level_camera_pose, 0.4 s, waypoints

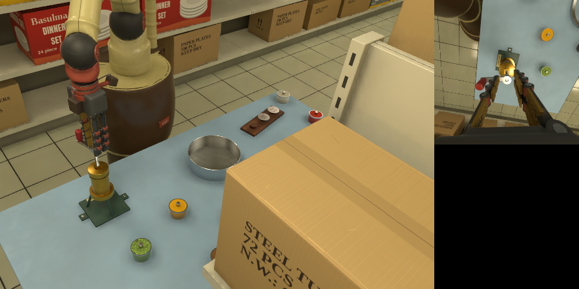R -285 711 825, -1 100 1, 81 1 -58, 37. Base. Camera 977, 5 64 77, 100 -8 0
R429678456499600501581501442037 B500500500

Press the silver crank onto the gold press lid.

R429675456500600500581500442038
